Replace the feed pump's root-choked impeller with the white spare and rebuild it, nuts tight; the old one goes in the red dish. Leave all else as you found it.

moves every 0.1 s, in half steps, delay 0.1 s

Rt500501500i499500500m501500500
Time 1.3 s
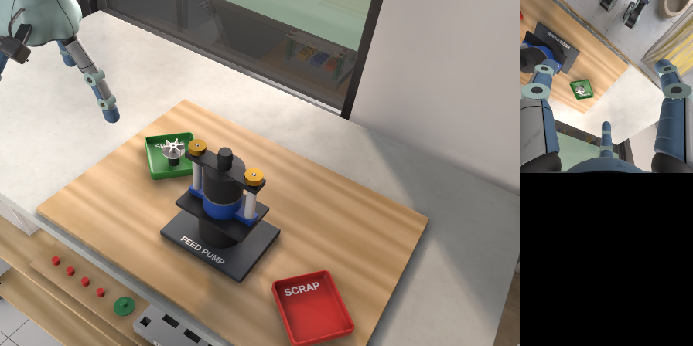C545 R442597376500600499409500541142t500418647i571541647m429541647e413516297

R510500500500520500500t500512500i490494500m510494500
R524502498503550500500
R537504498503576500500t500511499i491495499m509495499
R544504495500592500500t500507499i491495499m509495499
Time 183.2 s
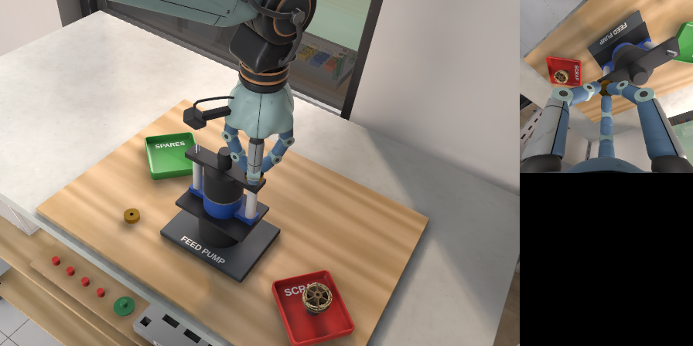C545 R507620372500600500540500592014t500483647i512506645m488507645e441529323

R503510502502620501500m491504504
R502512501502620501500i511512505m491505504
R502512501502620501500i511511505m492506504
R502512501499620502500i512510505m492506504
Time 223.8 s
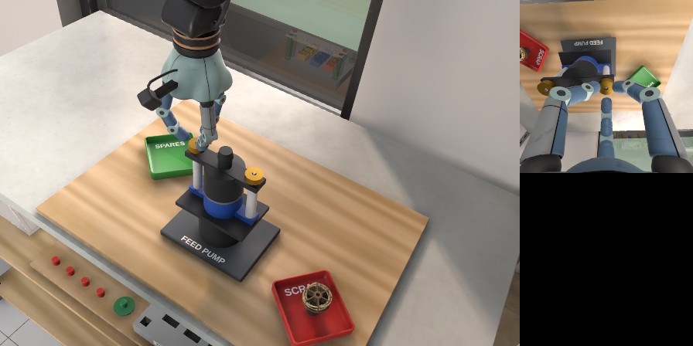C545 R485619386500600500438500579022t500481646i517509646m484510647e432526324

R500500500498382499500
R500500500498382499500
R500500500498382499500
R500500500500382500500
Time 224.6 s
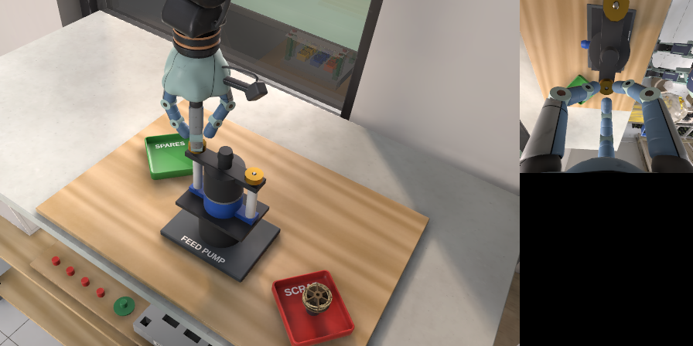C545 R485619386500600500419500441022t500481646i517509646m484510647e432526324

hold
R500502500
R500510500t500503499i496498498m504497498
R500518500500508500500t500502500i498499500m502499500
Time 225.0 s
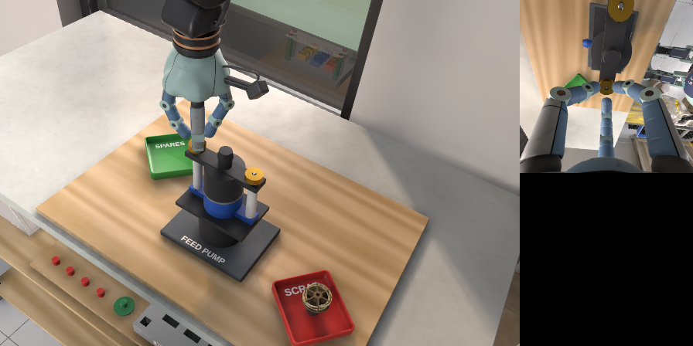C545 R485619386500600500419500441022t500481646i517509646m484510647e432526324

R500514500500550500500t500502499i497498498m504498498
R500508500500594500500t500504499i495497498m505497498
R500508500500616500500
R502506501502620501500i493498498m506496498
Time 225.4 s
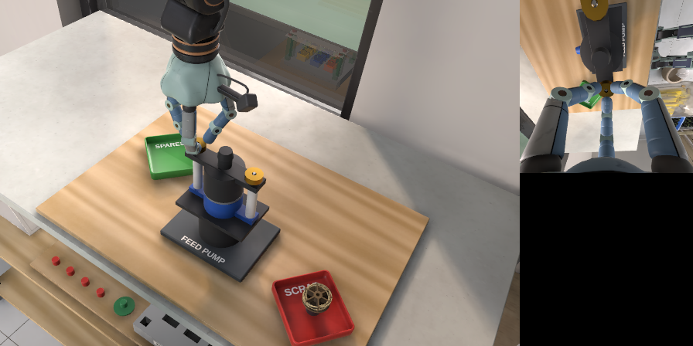C545 R485621386500600500401500484017t500484645i515506645m486509645e432526324

R502508501500620503500t500504498i492498497m507495497
R500508500499618502500t500505498i491497497m508494497
R500508500499618502500i490497496m508494496
R500508500500622500500t500504498
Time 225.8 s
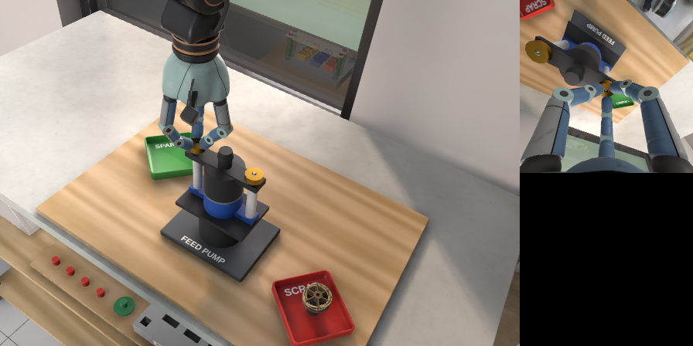C545 R485621386500600500434500575014t500486645i514506645m487508645e432526324

R501508498500620500500
R501508498500620503500
R501508498500620503500
R500508500499620502500
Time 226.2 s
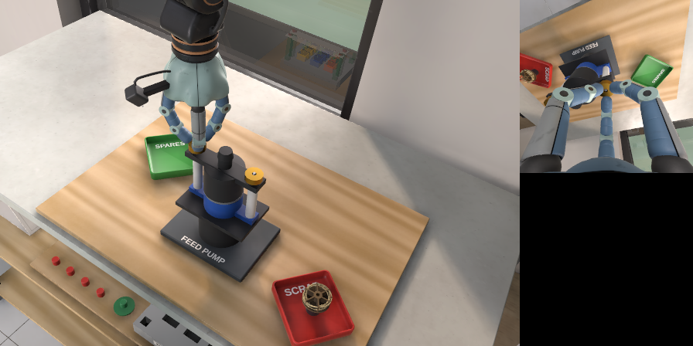C545 R485621386500600500518500598014t500486645i514506645m487508645e432526324

R500508500499620502500
R500508500502620501500
R498508499502618501500
R498508499500618503500
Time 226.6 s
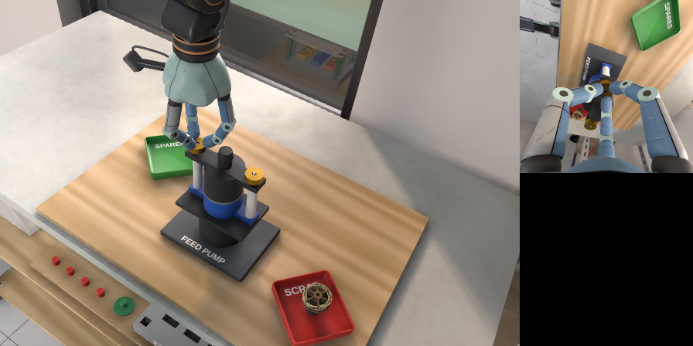C545 R485621386501600500588499547014t500486645i514506645m487508645e432526324

R500508500500620503500
R500508500499622502500
R497508500499620502500
R497508500502620501500
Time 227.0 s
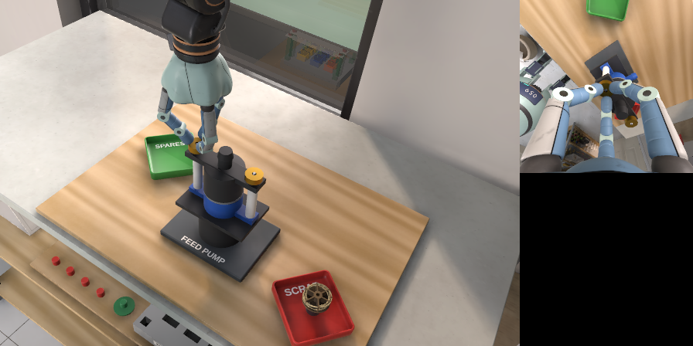C545 R485621386500600499592500460014t500486645i514506645m487508645e433526325

R499508502502618501500
R499508502502620501500
R499508502502620501500
R499508502502620501500
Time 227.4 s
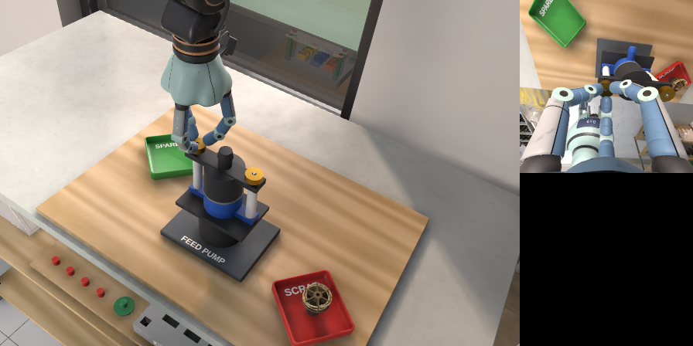C545 R485621386500600500527500404014t500486645i514506645m487508645e432526324

R500508503500622503500
R500508503500612503500
R500508503500570500500
R500508503500526500500
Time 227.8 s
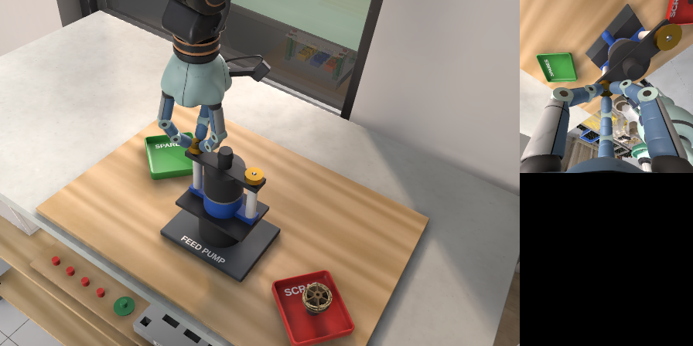C545 R485621386500600500457500410014t500486645i514506645m487508645e433526324

Rm509495496
hold
R500506503
R500498503t500502499i494498497m506496497
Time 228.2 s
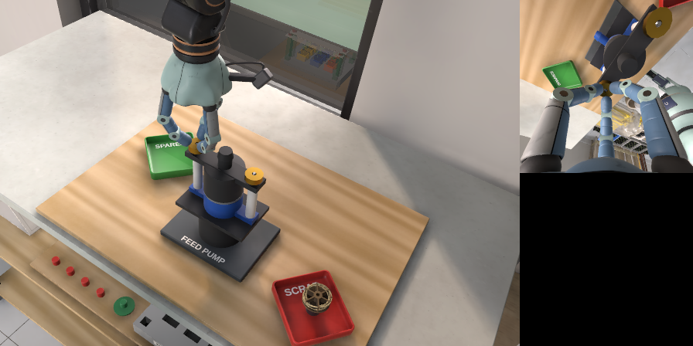C545 R485621386500600500453500412014t500486645i514506645m487508645e433526324

R500490503500492500500t500498501i499501500m501499500
R500488503501450498500t500495502i502503501m497502501
R500492500501406498500i503503501
R500498500500386500500
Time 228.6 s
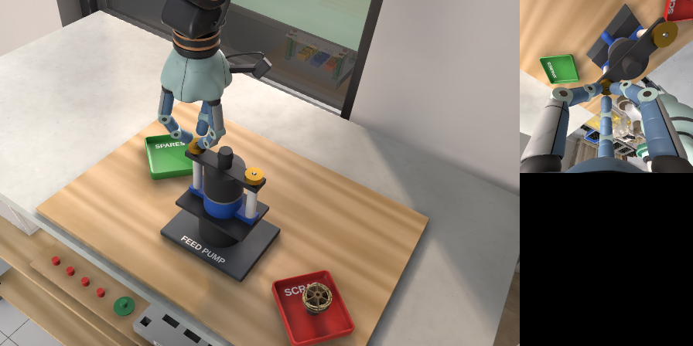C545 R485619386500600500488500401018t500483646i514509646m485508646e432526324

R500500500500384500500i502501501
R500500500498382499500
R500500500500380497500
R500500500500382500500
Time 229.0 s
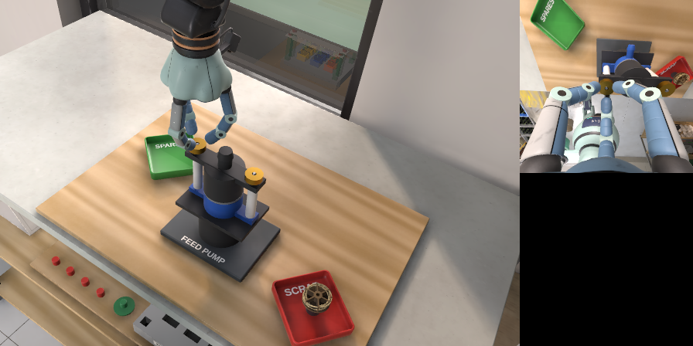C545 R485619386500600500570500428021t500482646i517510646m484509646e432526324

R500500500500382500500
R500500500500382500500
R500500500498382499500
R500500500498382499500
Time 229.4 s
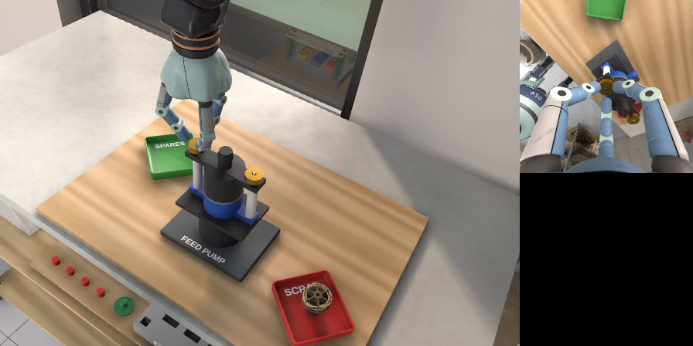C545 R485619386500600500598500521021t500481646i517510646m484509646e432526324

R500502500500382500500
R500500500500382500500
R500500500500382500500
R500500500498382499500
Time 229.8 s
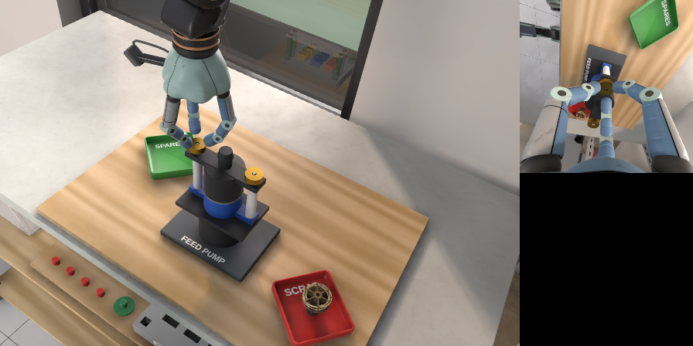C545 R485619386500600500554500584021t500481646i517510646m484509646e432526324

R500500500498382499500
R500500500500382500500
R500500500500380500500
R500500500498382499500
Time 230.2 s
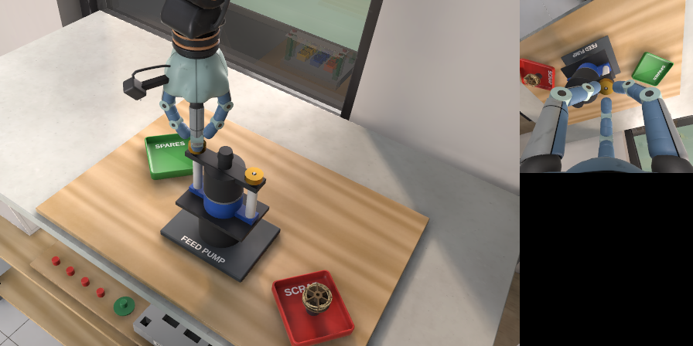C545 R485619386500600500468500595021t500481646i517510646m484509646e432526324

R500500500498382499500
R500500500500382500500
R500500500500382500500
R500500500501382498500
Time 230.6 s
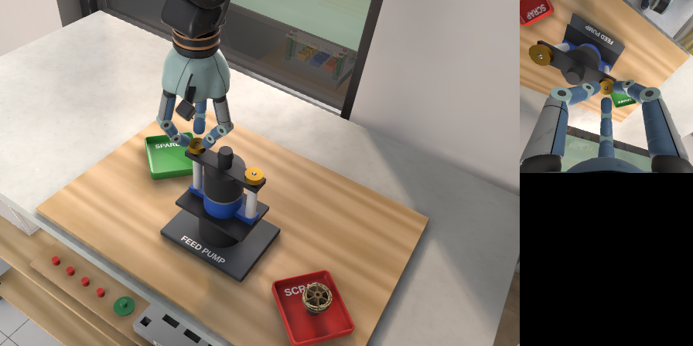C545 R485619386500600500406500534021t500481646i517510646m484509646e432526324

R500500500501382498500
R500500500498382499500
R500500500498390499500
R500500500500430500500
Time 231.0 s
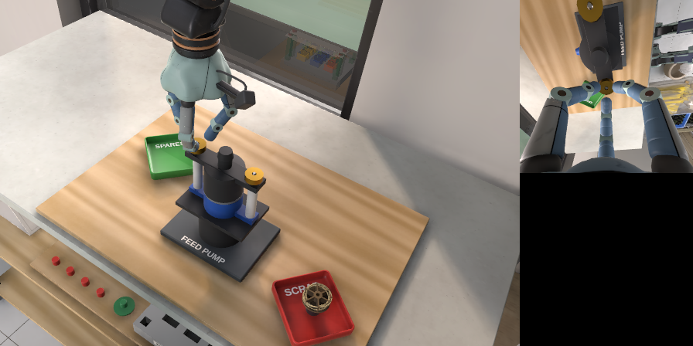C545 R485619386500600500414500450021t500481646i517510646m484509646e432526324

R500500500500476500500
hold
hold
R500510500t500502499i498499499m502499499
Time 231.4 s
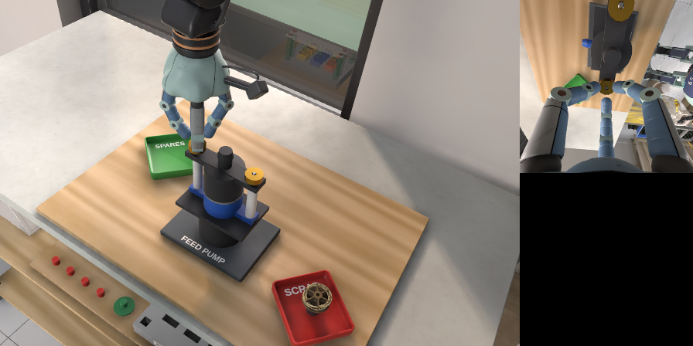C545 R485619386500600500420500441021t500481646i517510646m484509646e432526324

R501520498500508500500t500505498i494496497m506497497
R500516500500550500500t500501500i498499500m501499500
R500506500500596500500t500503499i495497498m504498498
R500506500502616501500t500503499m505497498
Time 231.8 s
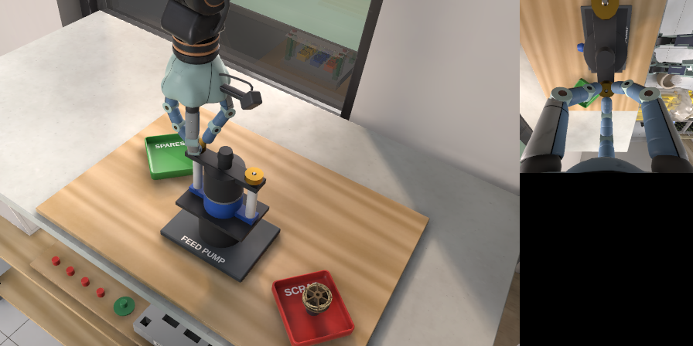C545 R485621386500600500404500473018t500483646i515508646m486509645e433526324

R500506500502620501500
R500506500500620500500i494498498
R502506501499618502500
R502506501500620503500
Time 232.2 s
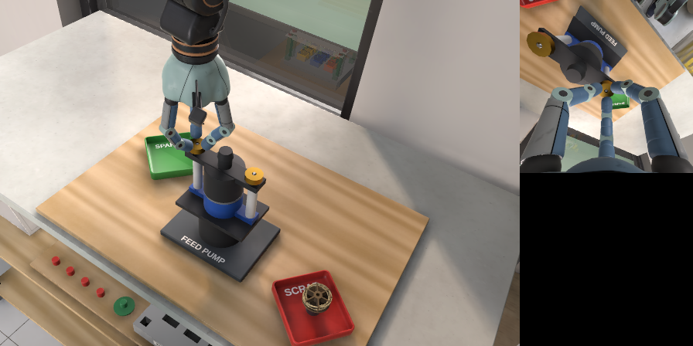C545 R485621386500600500419500558016t500485645i515507645m487509645e432526324

R500506500502620501500
R500506500500620500500t500504499i493497497m505496498
R500508500499620502500t500505498i492497496m507495497
R500508500500622503500i491496496m508494496
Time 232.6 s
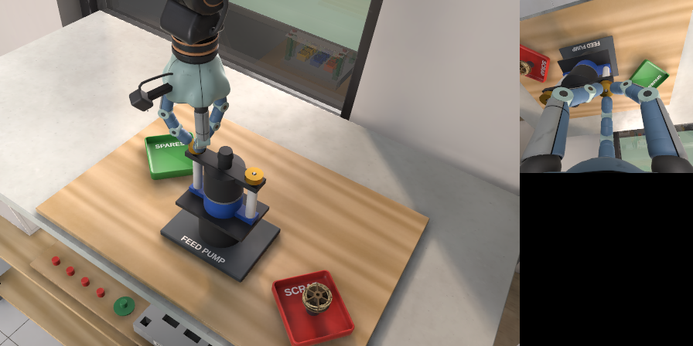C545 R485621386500600500506500600014t500486645i514507645m487509645e432526324

R500508500502622501500
R500508500500620500500
R500508500500618503500
R500508500500620503500
